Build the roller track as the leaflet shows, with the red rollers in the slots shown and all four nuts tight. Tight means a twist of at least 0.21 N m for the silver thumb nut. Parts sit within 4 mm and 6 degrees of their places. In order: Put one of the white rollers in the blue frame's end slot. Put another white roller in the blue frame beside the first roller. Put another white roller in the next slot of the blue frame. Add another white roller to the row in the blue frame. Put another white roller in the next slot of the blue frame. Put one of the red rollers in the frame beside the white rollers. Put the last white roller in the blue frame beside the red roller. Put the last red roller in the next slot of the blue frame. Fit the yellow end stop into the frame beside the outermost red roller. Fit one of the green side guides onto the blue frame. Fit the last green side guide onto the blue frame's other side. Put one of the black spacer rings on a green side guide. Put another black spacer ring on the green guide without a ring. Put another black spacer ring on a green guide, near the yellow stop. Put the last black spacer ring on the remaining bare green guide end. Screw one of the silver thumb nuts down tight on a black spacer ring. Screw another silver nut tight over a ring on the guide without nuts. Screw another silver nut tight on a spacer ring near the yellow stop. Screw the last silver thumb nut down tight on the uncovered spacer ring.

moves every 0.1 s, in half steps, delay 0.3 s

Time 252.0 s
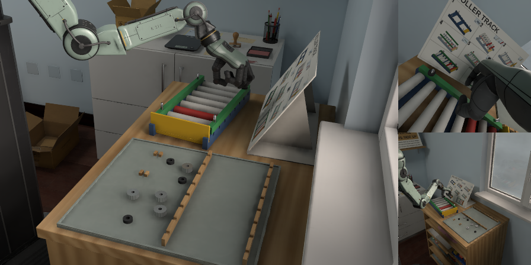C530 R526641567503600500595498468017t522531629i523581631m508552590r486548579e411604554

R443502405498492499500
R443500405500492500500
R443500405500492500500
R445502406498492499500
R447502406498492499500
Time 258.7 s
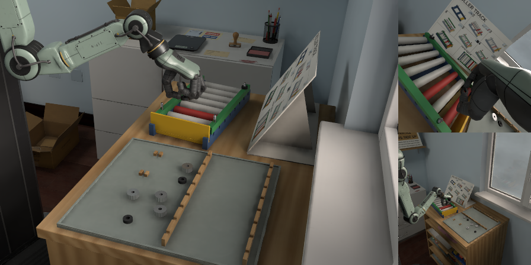C530 R493640551503600499599497490008t522535628i524573631m508552587r486548577e381613546

R517498605502498501500
R517498605
R517500605
R516502607501500503500
R517500605
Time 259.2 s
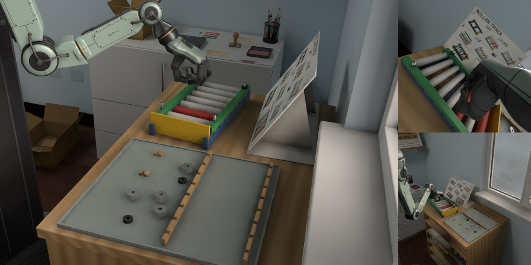C530 R498640580502600499600498490008t522535628i524573631m508552587r486548577e390611553

R517502605502498501500
R516508598
R510520569
R503528535
R501520512
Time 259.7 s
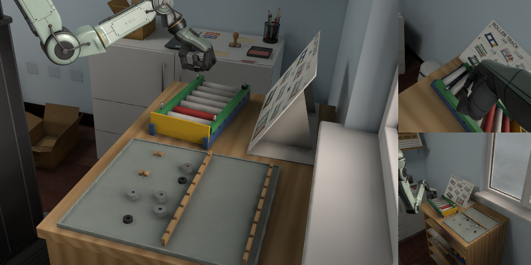C530 R503642609500600499600500491008t522535628i524573631m508552587r486548577e401606565

hold
hold
hold
hold
R499500497
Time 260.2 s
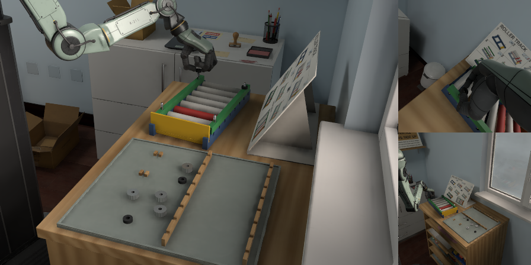C530 R503646614500600500600500491008t522535628i524573631m508552587r486548577e402606567

hold
R499500497
hold
hold
hold
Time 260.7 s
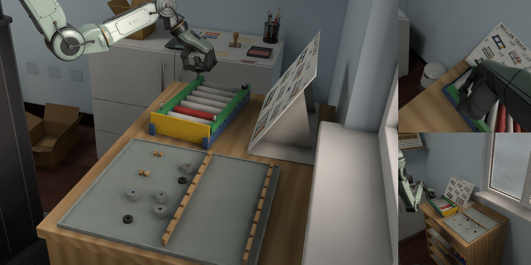C530 R503646614500600500600500491008t522535628i524573631m508552587r486548577e401606567

R500502500
hold
R501504498
R500506500
R500506500
R500506500
R500510500
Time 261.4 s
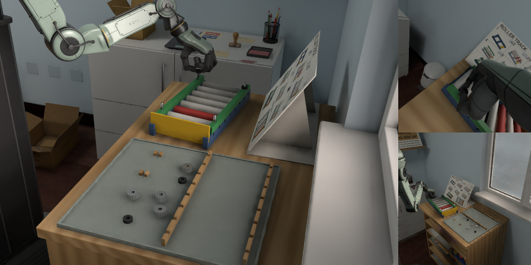C530 R503646614500600500600500491008t522535628i524573631m508552587r486548577e401606567

R499514502
R499518502
R500518500
R501512498
R501508498
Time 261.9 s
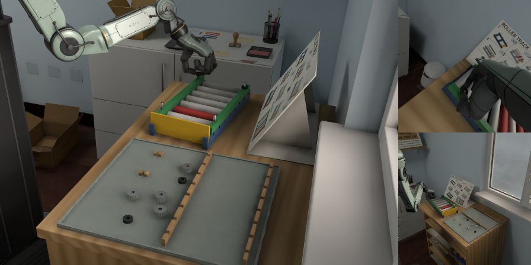C530 R503650614500600500600500491008t522535628i524573631m508552587r486548577e401606567

Ri500499500
Rt500499500i500501500
hold
Rt500498500i500501500
Ri500502500
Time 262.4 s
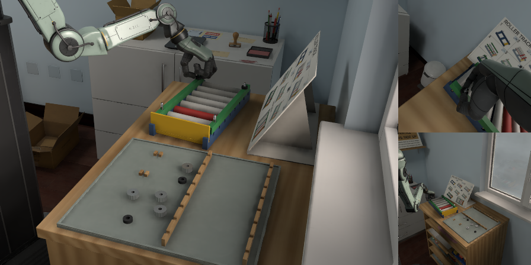C530 R503652614500600500600500491008t522535628i524573631m508552587r486548577e401606566

Rt500497500i499503500
Rt500495500i499508499m500500501r500500501
Rt500497500m500500502r500500502
Rt500499500
Rt500502500i500501500
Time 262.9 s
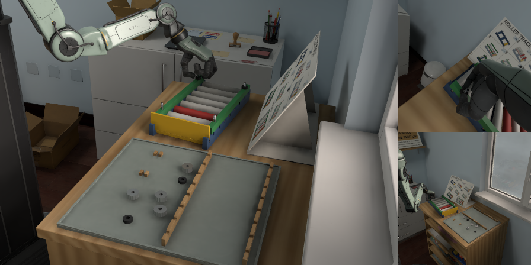C530 R503652614500600500600500491015t522531628i523577631m508552587r486548577e401606566

Rm500500501r500500501
hold
hold
R498476499
R497452492
R490452455
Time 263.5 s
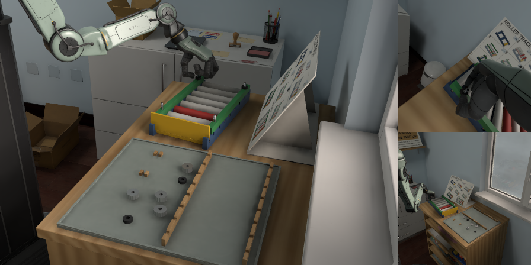C530 R503652614500600500600500491017t522531628i523582630m508552589r486548580e401606566

R481466418
R477480399
R478490397
R476498396500500500500
R476502396
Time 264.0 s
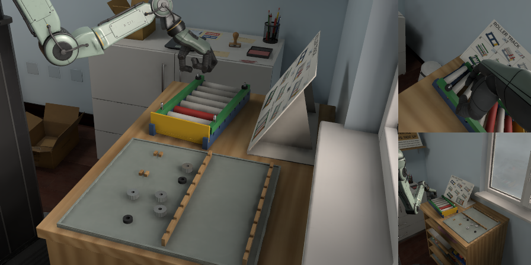C530 R499641596501600500600499491017t522531628i523582630m508552589r486548580e395609560

R478502397498500499500
R478500397
R476500396
R476502396
R478500397
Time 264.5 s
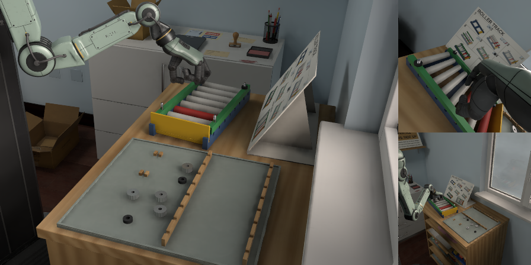C530 R494641570502600500600498492017t522531628i523582630m508552589r486548580e383613549

R478500397498500499500
R478502397
R478500397
R478500397
R478500397498500499500
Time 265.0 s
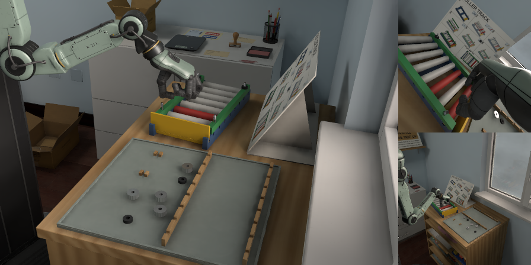C530 R487642541502600500600498492017t522531628i523582630m508552589r486548580e375613545

R475500398
R475500398
R478502397
R478500397
R478500397498502499500
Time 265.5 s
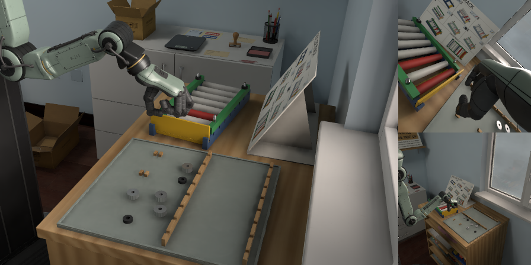C530 R481641512503600500600497492017t522531628i523582630m508552589r486548580e375613543

R478500397
R478500397498500499500
R478500397
R478500397
R478500397
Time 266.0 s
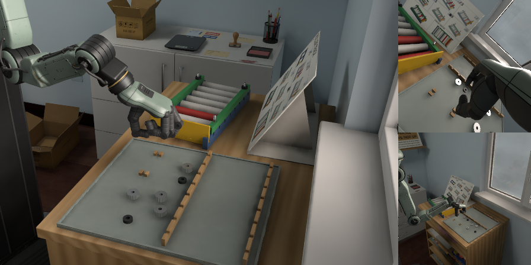C530 R475642483505600500600495492017t522531628i523582630m508552589r486548580e381612534

R475500398
R475504398
R477512399498500499500
R479524404
R485550429
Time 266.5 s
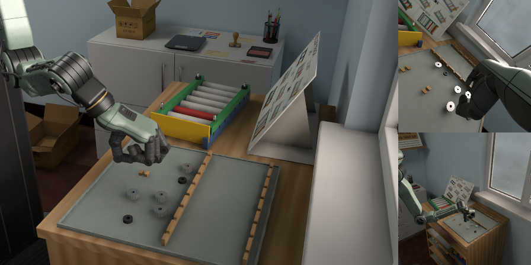C530 R468642454504600500600496492017t522531628i523582630m508552589r486548580e387608519

R490574455
R498572481
R500552496
R501528503
R498510504
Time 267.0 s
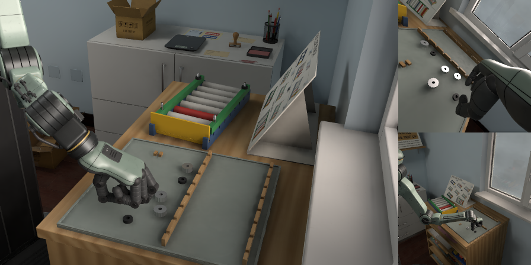C530 R465658436505600500600495493017t522531628i523582630m508552589r486548580e389604508

hold
hold
R504506502
R504514502
R502518501
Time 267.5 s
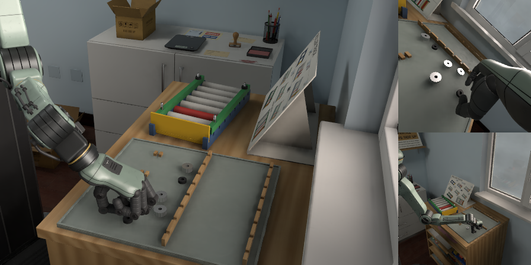C530 R464660437505600500600495492017t522531628i523582630m508552589r486548580e389605509

R500518500
R500518500
R500516500
R500510500
R500504500
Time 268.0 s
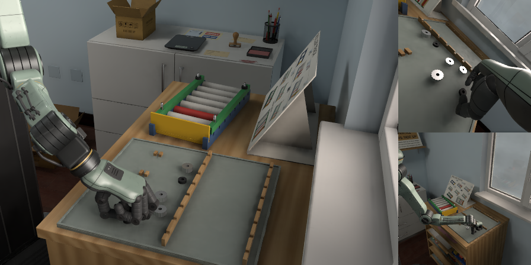C530 R465665437505600500600495492017t522531628i523582630m508552589r486548580e389604509

Ri500498500
Rt500504501i500495500
hold
Ri500495500
Rt500502500i500495500
Rt500502500i500495500
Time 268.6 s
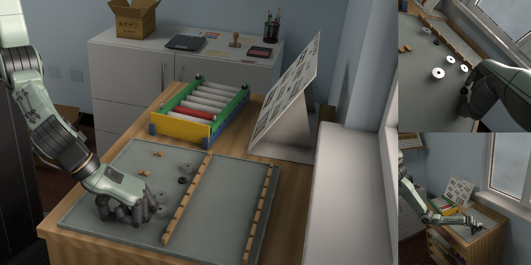C530 R465666437505600499600495492013t522533628i523579630m508552589r486548580e389604509

Rt500502500i500495500
Rt500499500i500499500
Rm500500499r500500499
Rm500500498r500500498
hold
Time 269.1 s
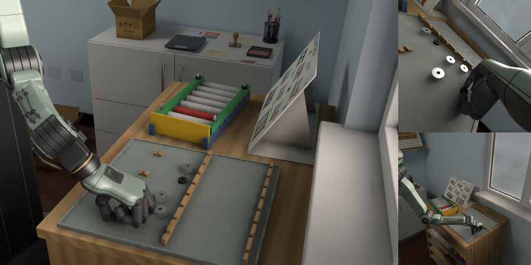C530 R465666437505600499600495492008t522535628i524573631m508552589r486548580e389604509

hold
R499494502
R499486502
R500480500t500501500m500500499
R500480500r500500499
R500478500
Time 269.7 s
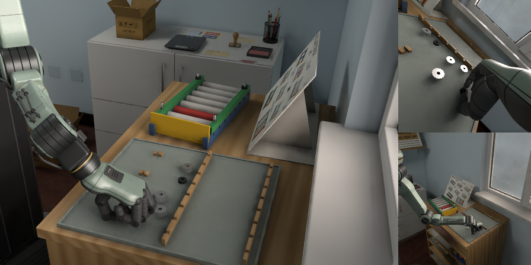C530 R465665437505600499600495492009t522535628i524573631m508552588r486548578e389605509

R500472500i500499500
R500450500
R504428506
R517424530
R532432559
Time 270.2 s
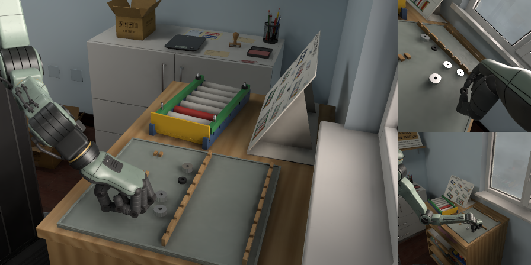C530 R465656437505600499600495492008t522535628i524573631m508552587r486548577e389605509

R543454582
R550478592
R552492595501500503500
R552498595
R551500597502500501500
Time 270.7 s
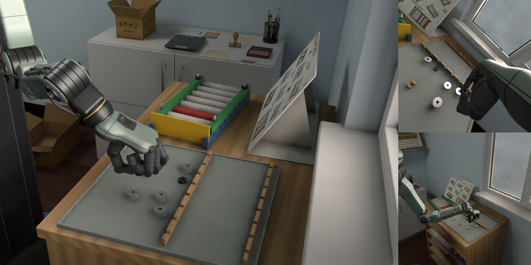C530 R475640456504600499600496492008t522535628i524573631m508552587r486548577e390607517

R550500596
R550500596502500501500
R552500595
R551500597i500499499
R551500597502498501500
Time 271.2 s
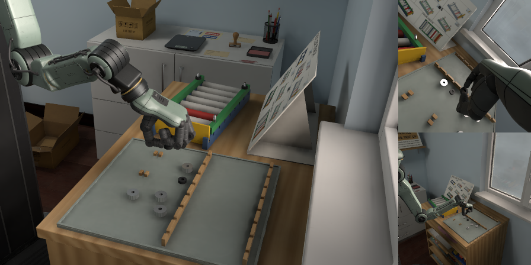C530 R488640480502600499600498491008t522535628i524573631m508552587r486548577e391610528

R550500595
R550500595502500501500t501501500
R550500596
R550500595
R550504595500500500500
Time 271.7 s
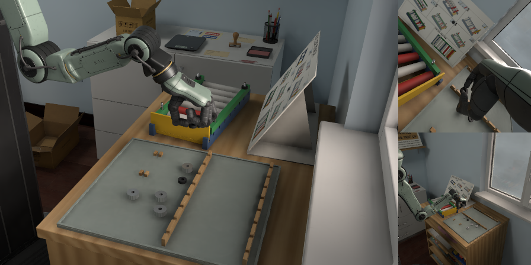C530 R502640507501600500600499492008t522535629i524573630m508552587r486548577e395609535

R547510588
R533520562
R518526533
R506520512
hold
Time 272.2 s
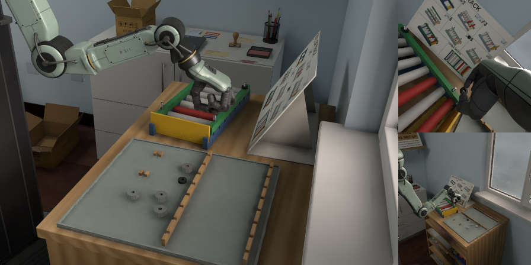C530 R515644532500600499600500492008t523536629i524573631m508552587r486548577e402608541

R498500499
hold
hold
R500502500502500501500
R499504497501500503500
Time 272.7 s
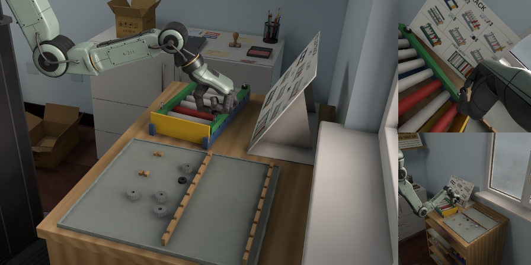C530 R515646533500600500600500492008t523536629i524573631m508552587r486548577e402608541

R500504496
R499504497
R500506500
R499508502
R499512502
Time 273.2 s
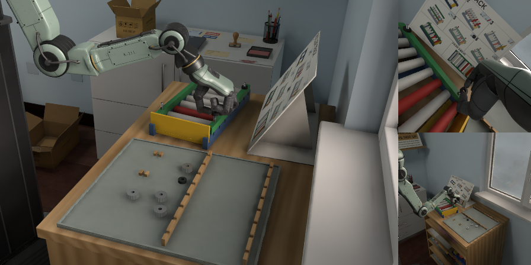C530 R515646532499600500600501492008t523536629i524573631m508552587r486548577e402608541

R500516500
R500516500
R500516500
R500512500
R500508500t499500500i500499500
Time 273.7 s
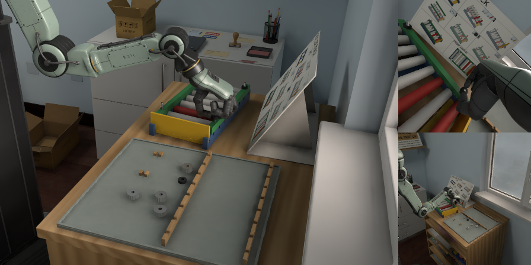C530 R515650532499600500600501492008t523536629i524573631m508552587r486548577e401608541

Rt499500500
Rt500499500i500501500
R500500500
Rt501499500i500501500
Rt501498500i500502500
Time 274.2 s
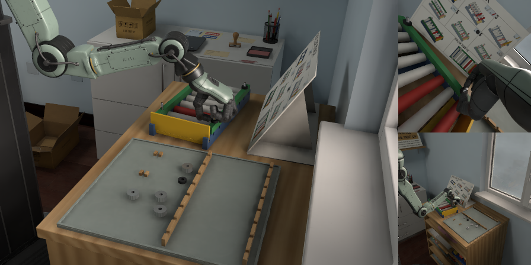C530 R515652532499600500600501492009t522535629i524574631m508552587r486548577e401608541

Rt500497500i499503500
Rt500495500i499507500m500500501r500500501
Rt499497500m500500502r500500502
Rt499500500
Rm500500502r500500502
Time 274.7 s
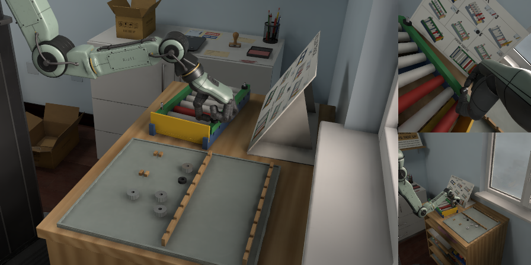C530 R515652532499600500600501492016t523530629i523579631m508552587r486548577e401608541

Rt500501500
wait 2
R500476500
R498454495500502500500
R490454475500514500500
R480468453500528500500
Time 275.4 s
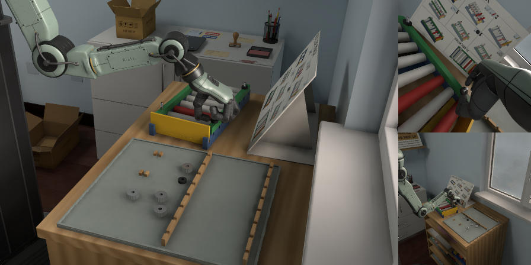C530 R515652532499600500600501492017t522531629i523581631m508552589r486548580e401608541

R476480442498534499500
R475488440498534499500
R474496442498534499500
R477500441498534499500
R477498441498534499500
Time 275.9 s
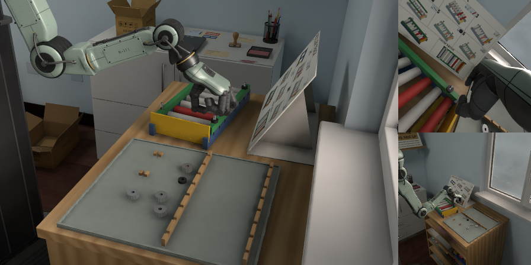C530 R510642520501600500595499468017t522531629i523581631m508552590r486548580e399609540

R476500442498534499500
R476502442498534499500
R476500442497534501500
R475500440497534501500
R477502441496534498500
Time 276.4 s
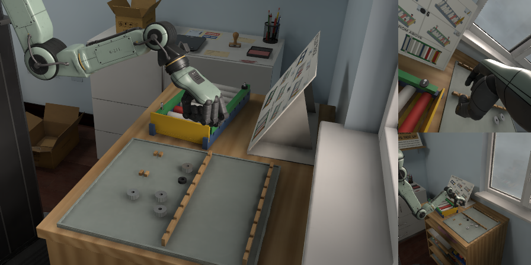C530 R504642506502600499581498442017t522531629i523581631m508552590r486548580e396610539

R476506442496532498500
R476510442498532499500
R476516442498534499500
R478526443498534499500
R483550457497526501500
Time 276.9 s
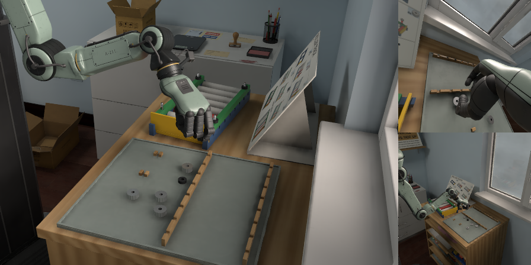C530 R498642489502600497558496419017t522531629i523581631m508552590r486548580e396609537

R489570473497516501500
R494568488498508499500
R499550497
R500526500
hold
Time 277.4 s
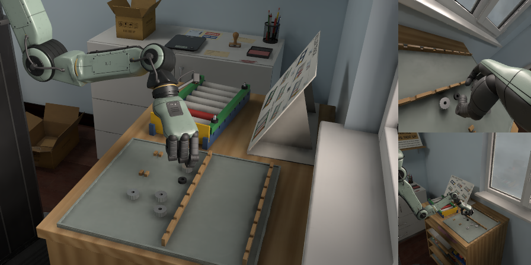C530 R493655477501600496537496407017t522531629i523581631m508552590r486548580e396609535

hold
hold
hold
R501500503
hold
hold
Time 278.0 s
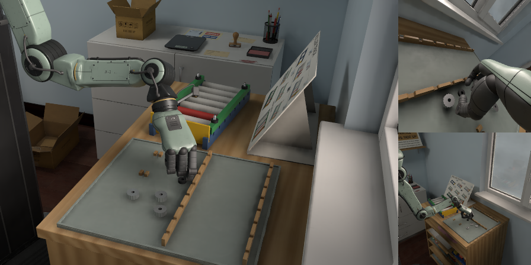C530 R493660477502600495537495407017t522531629i523581631m508552590r486548580e396609536

hold
R492504512
R484508524
R485510522
R491514514
R497516505
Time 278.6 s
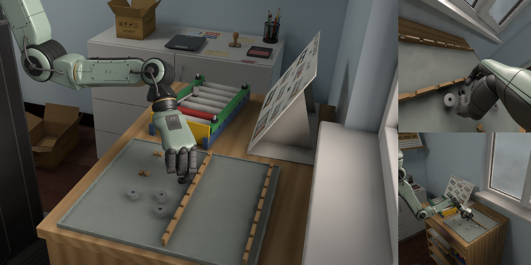C530 R492661479502600495537495407017t522531629i523581631m508552590r486548580e394610537

R497518501
R491510505
R482504509
R480504510
R481504509
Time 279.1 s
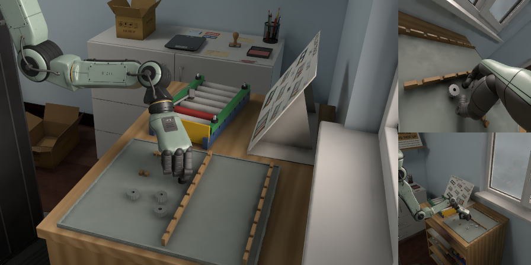C530 R490664481502600495537495407016t522531629i523581630m508552590r486548580e391611538

R481504509
R481502507i500501501
R493488497
R503476484
R514478471
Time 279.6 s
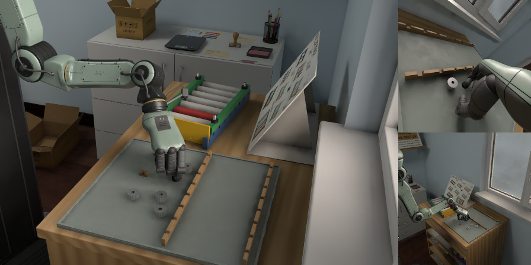C530 R485664484502600495537494407016t522531629i523581630m508552590r486548580e386612540

R515490467
R510496478
hold
hold
R500498500
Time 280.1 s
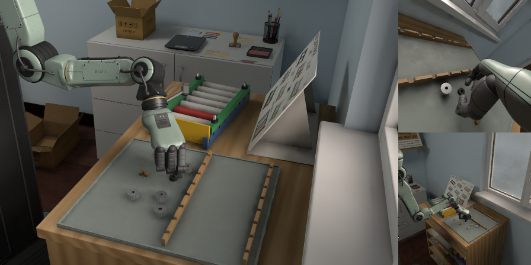C530 R487660478502600496537495407017t522531629i523582631m508552590r486548580e390611537

R500500500
R500506500
R498514499
R498518499
R500518500
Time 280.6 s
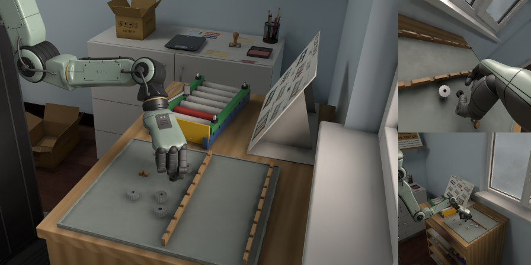C530 R487660478502600495537495407017t522531629i523582631m508552590r486548580e390611538

R502518501
R502516501
R500510500
hold
R500504500t500502500i500498499
